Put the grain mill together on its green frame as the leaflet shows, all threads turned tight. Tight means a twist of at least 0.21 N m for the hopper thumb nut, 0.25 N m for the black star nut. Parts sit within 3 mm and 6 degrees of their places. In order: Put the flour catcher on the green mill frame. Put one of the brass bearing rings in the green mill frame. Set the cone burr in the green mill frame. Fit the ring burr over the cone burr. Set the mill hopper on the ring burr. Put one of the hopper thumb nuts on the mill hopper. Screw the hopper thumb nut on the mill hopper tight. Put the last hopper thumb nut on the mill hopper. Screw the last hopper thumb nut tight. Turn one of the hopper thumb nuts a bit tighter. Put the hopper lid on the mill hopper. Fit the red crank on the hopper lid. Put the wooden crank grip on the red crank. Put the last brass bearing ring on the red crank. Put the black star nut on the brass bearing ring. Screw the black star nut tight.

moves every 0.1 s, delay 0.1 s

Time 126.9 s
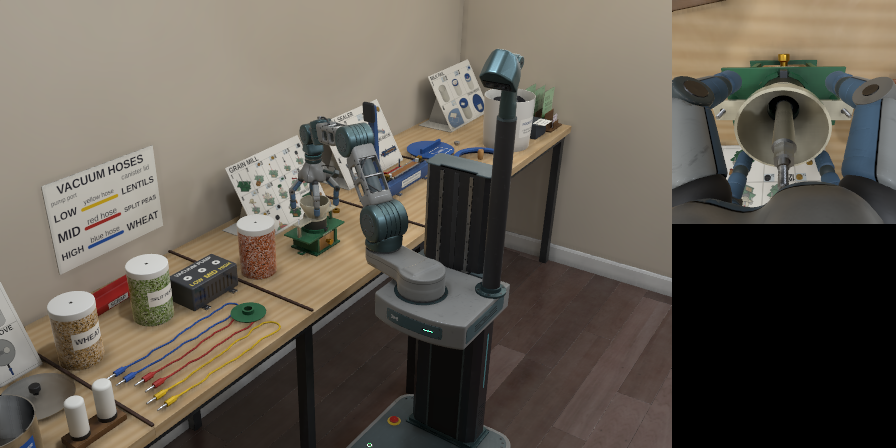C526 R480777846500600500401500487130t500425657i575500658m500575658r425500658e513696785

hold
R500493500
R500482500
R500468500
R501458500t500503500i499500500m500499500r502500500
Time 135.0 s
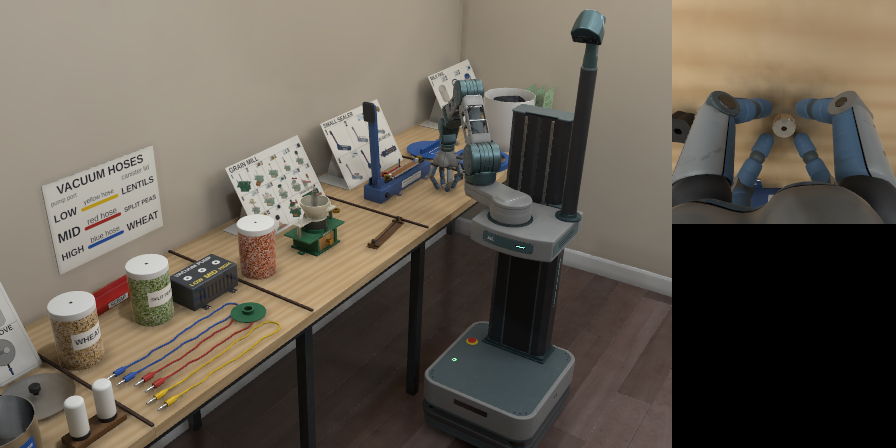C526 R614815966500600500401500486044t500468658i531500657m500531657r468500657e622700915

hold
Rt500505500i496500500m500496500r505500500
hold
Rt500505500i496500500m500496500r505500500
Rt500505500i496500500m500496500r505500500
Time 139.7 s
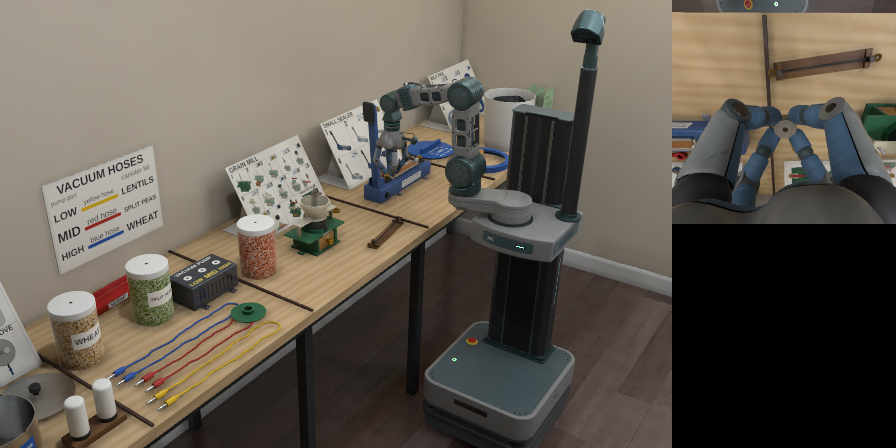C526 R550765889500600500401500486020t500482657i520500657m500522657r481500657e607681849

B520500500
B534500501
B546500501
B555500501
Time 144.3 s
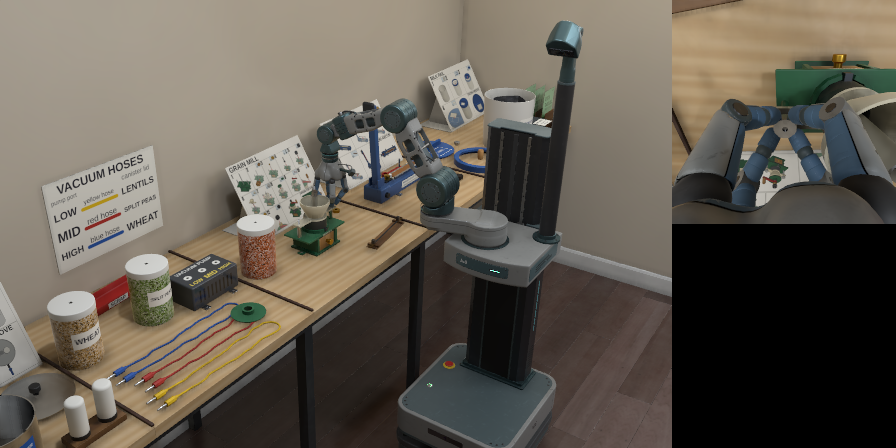C526 R494784864499600500401500487022t500481657i521500657m500522657r480500658e551692828

Ri486501493m499486493r516501492
R500500499i486501493m499486493r516501492
Ri486501493m499485493r516501492
Rt500505498i491501496m499491496r510501496
Rt500501499i499500499m500498499r502500499
Rt500498500i502500500m500502500r498500500
Rt500496500i504500500m500504500r496500500
Rt500491500i508500500m500508500r492500500
Rt500482500i516500500m500517500r482500499
Rt500486500i512500501m500513500r486500500
Rm500511500r491500500
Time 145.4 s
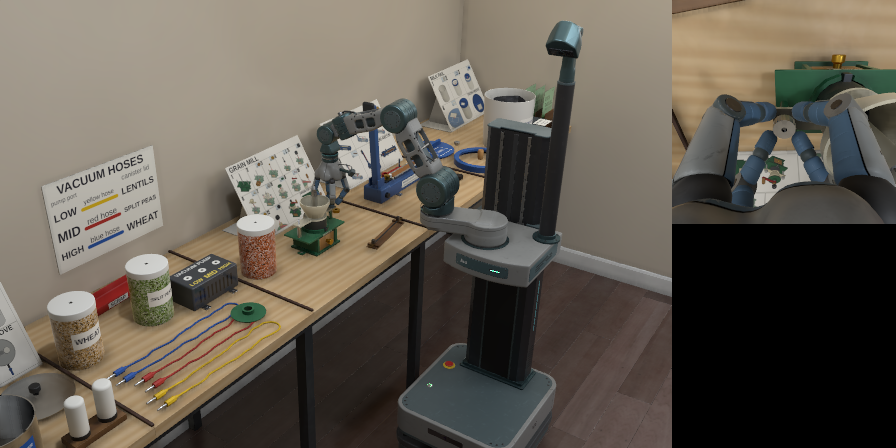C526 R494784864500600500401500487047t500467658i532500657m500533657r468500657e551692828

Rm500506500
Rm500502500
R500495501500498500500i501500500m500499500
R502483502500496500500
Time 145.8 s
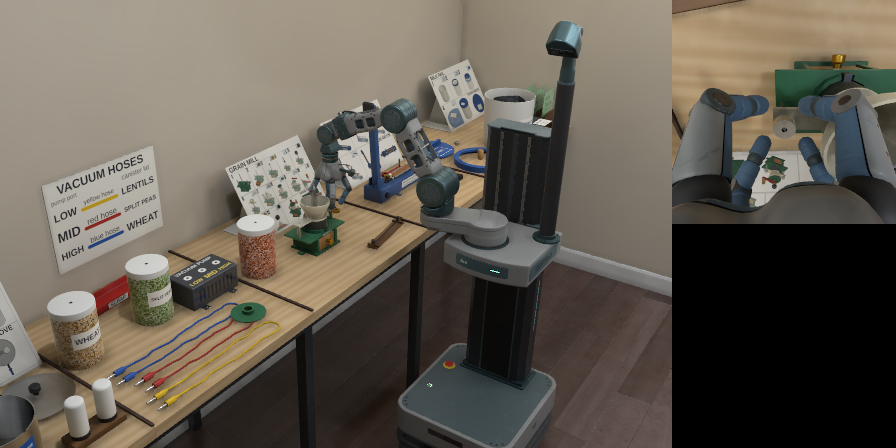C526 R494784864500600500401500486058t500463658i536500658m500540657r463500657e551692828

R505477506500490500500
R511483514500477500500m500499500
R515494521500466500500m500498500
R517499524500462499500
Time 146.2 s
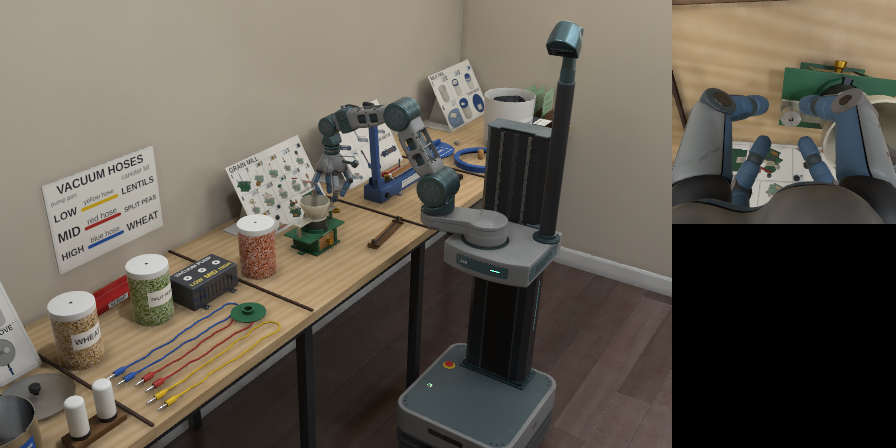C526 R497777868499600500407500463057t500463658i537500658m500539657r463500658e555690830

R517503522500463499500
R514510518500469500500
R510516513500478500500
R505518507500489500500
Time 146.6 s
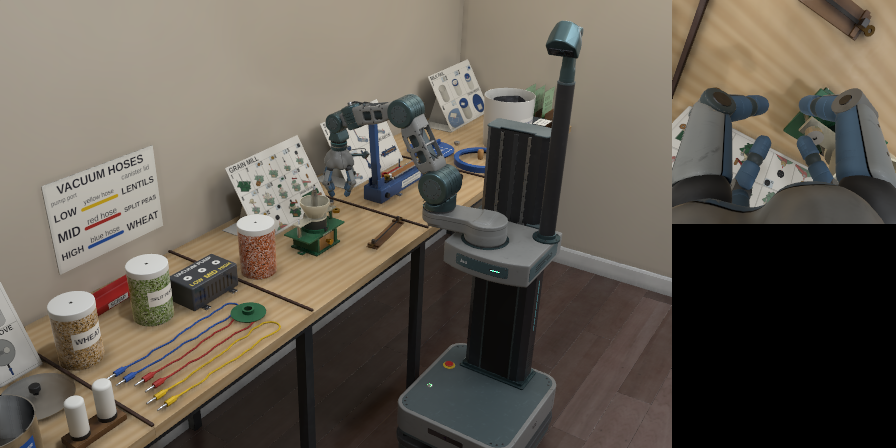C526 R503779877500600500435500424055t500463658i537500658m500537657r463500658e557691836

R498515504500496500500
R490508506
R484502506
R484500497
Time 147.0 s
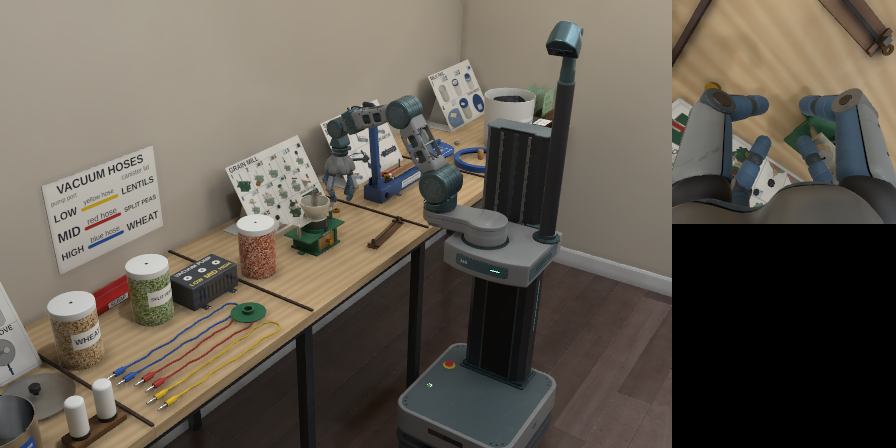C526 R501784880500600500440500420055t500463658i537500658m500537657r463500658e554694839

R491500487
R504499483
R515499484
R521501481m500507502
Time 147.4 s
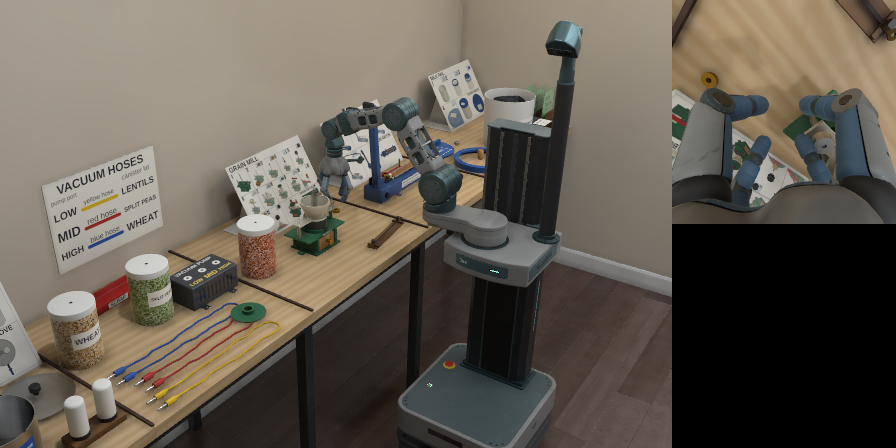C526 R499784877500600500439500421048t500463658i537500658m500530655r463500658e555692836

R519502484m500511504
R515502497m500513504
R510501510m500511503
R499500518m500502500
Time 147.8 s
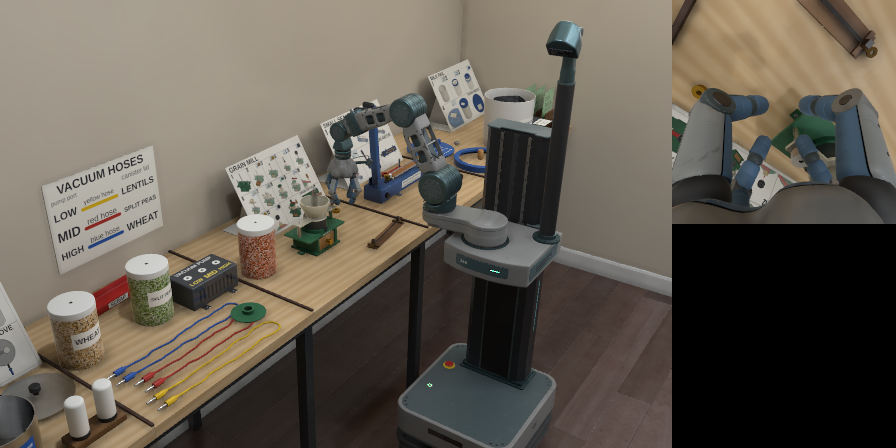C526 R506784873500600500440500420056t500463658i537500658m500538658r463500658e559689834

R486500518m500498499
R480500515
R481500508m500497499
R485500497
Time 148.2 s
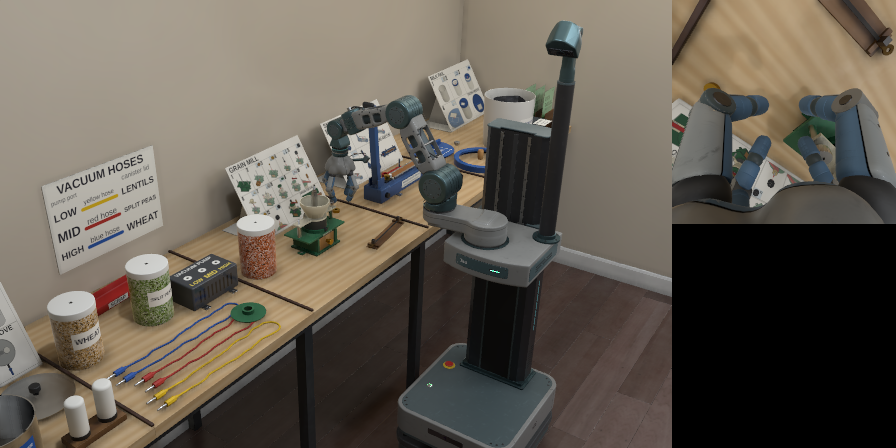C526 R501784880500600499440500420056t500463658i537500658m500538658r463500658e554694839

R491500487m500499500
R503499484
R515499484
R522500481
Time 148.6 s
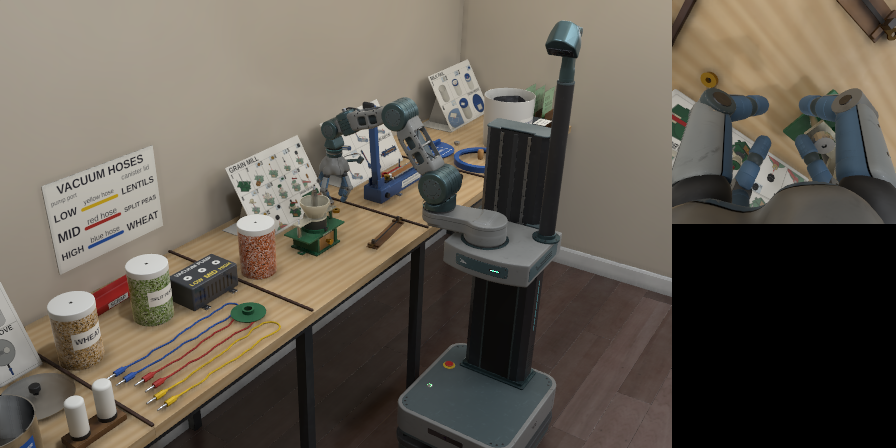C526 R499784877500600500439500421048t500463658i537500658m500530656r463500658e555692836

R520501483m500511503
R515502497m500512503
R510501510m500510502
R499500517m500501500
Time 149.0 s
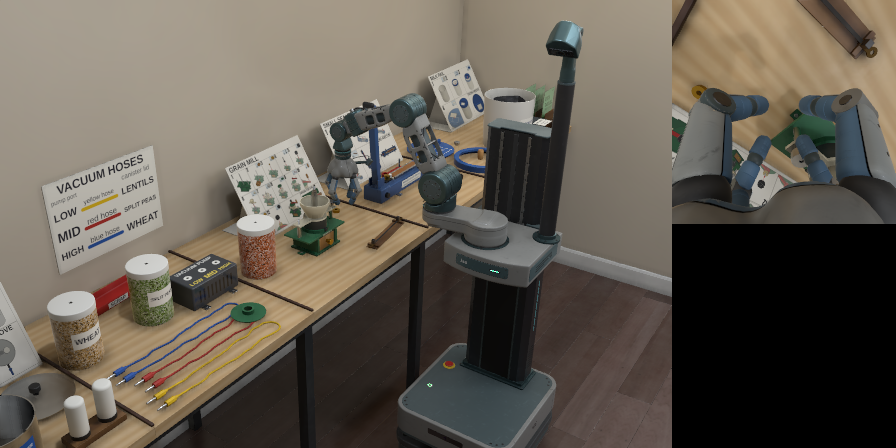C526 R506784873500600500440500420056t500463658i537500658m500538658r463500658e559689834

R486500517m500498500
R480500515
R481500509
R485500497
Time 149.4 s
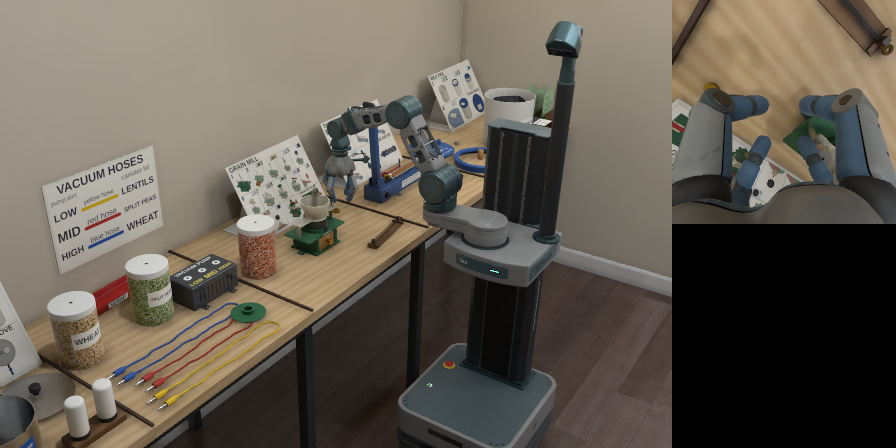C526 R501784880500600500440500420056t500463658i537500658m500538658r463500658e554694839

R491500487
R503499484
R515500484m500502500
R521500481m500506501
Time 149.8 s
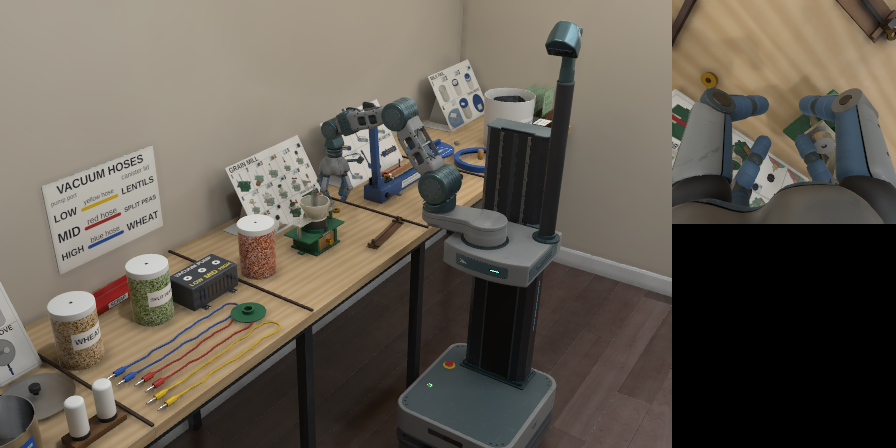C526 R499784877500600500439500421048t500463658i537500658m500530656r463500658e555692836

R520500483m500511503
R515501497m500513503
R510501510m500511503
R499500517m500502500
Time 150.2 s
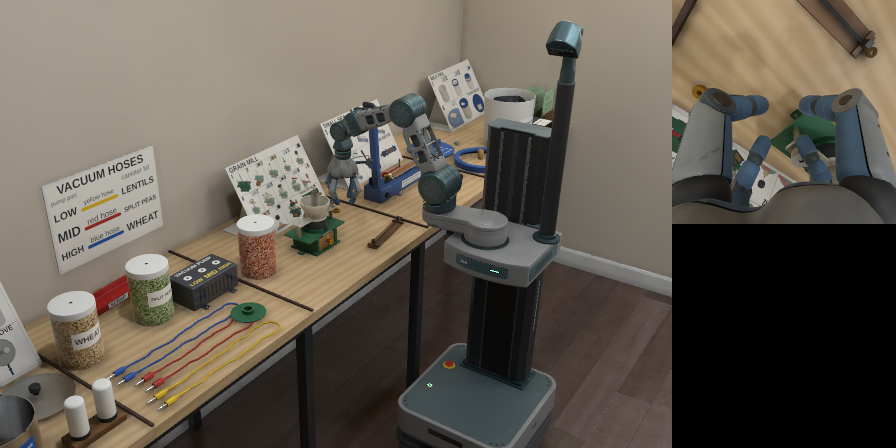C526 R506784873500600500440500420056t500463658i537500658m500538658r463500658e559689834

R489500515m500498500
R491501508m500496499
R497500503
hold
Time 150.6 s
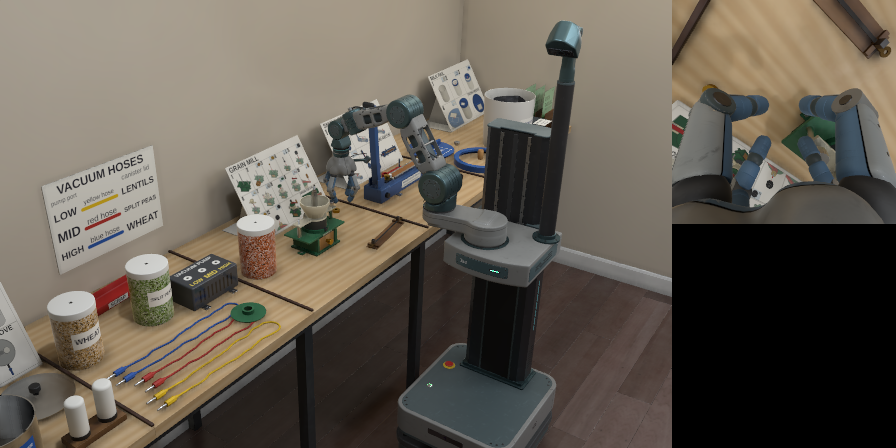C526 R504785878500600500440500420056t500463658i537500658m500538658r463500658e556692837

hold
R492500505
R484500508
R483500500
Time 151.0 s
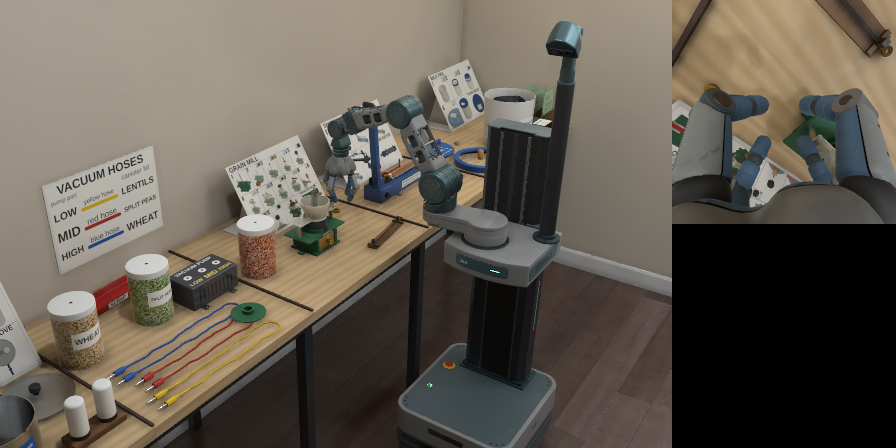C526 R502784879500600500440500420055t500463658i537500658m500537657r463500658e554694839

R488500489
R500499484
R512500485
R520500482m500505501
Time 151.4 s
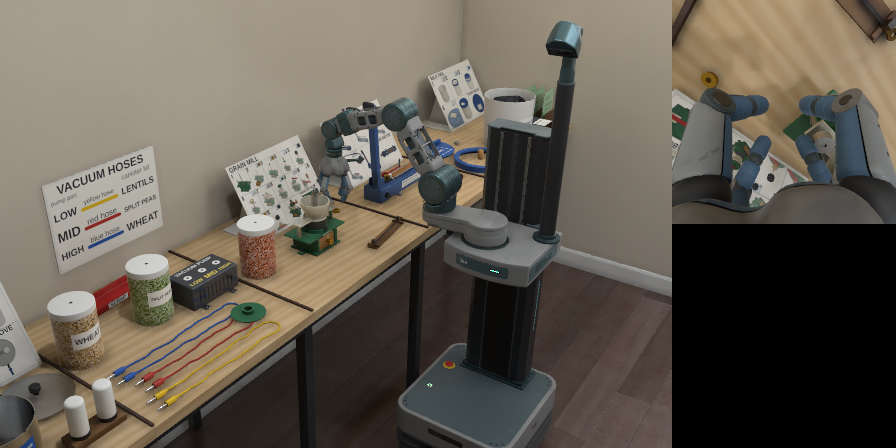C526 R499784877500600500439500421049t500463658i537500658m500531656r463500658e554692836

R521500481m500510503
R517501492m500512504
R512502507m500512503
R502501517m500503501
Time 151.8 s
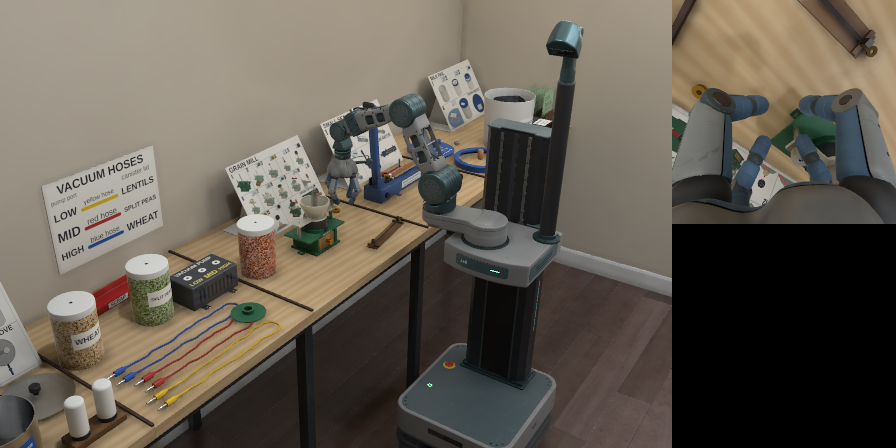C526 R506784872500600500440500420056t500463658i537500658m500538658r463500658e559689833

R489500518m500499499
R481500515m500497499
R480500512
R484500501
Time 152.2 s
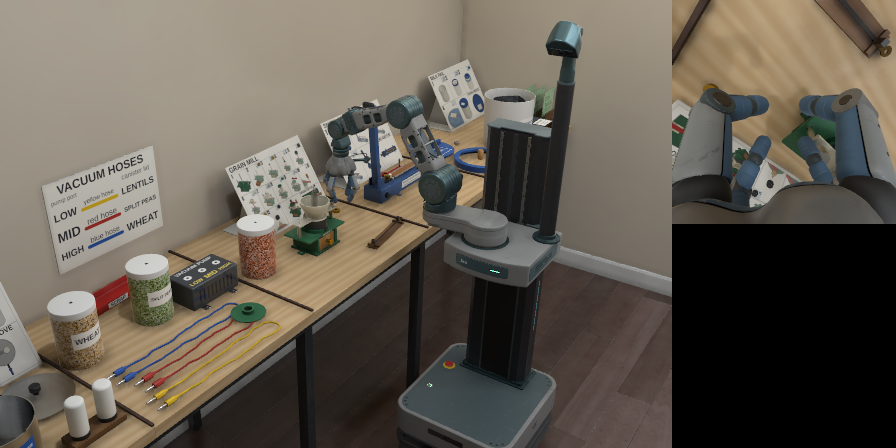C526 R501784879500600499440500420056t500463658i537500658m500538658r463500658e554694839

R489500489m500499500
R500500483
R512500485
R520500482
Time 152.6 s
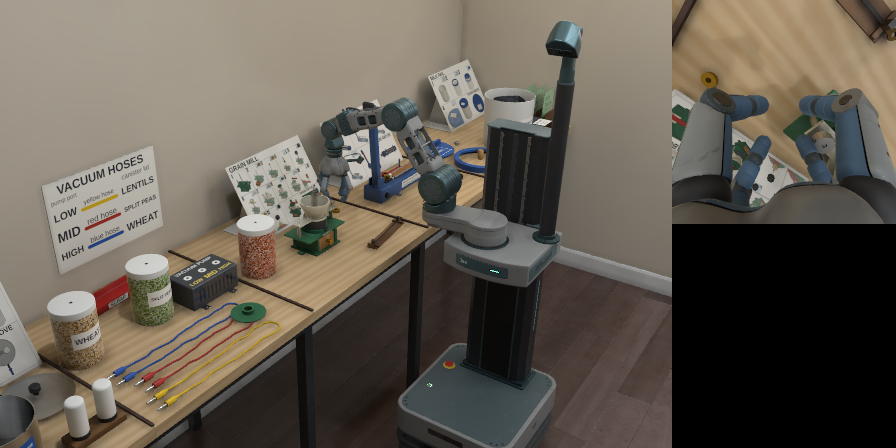C526 R499784877500600500439500421049t500463658i537500658m500531656r463500658e554692836

R521500481m500509503e516488490
R517501492m500512503e513492497
R513501507m500512503
R501500516m500503501
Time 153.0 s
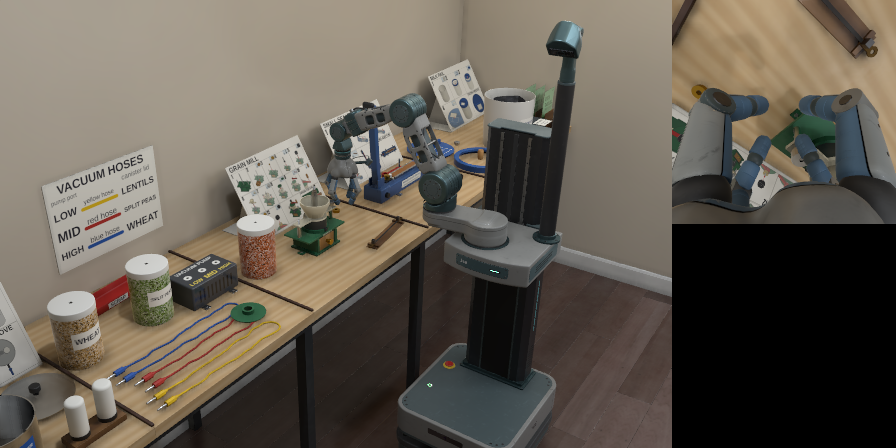C526 R506784873500600500440500420055t500463658i537500658m500537658r463500658e559689834

R488500517m500499500
R481501515m500497499
R481501512
R484500501
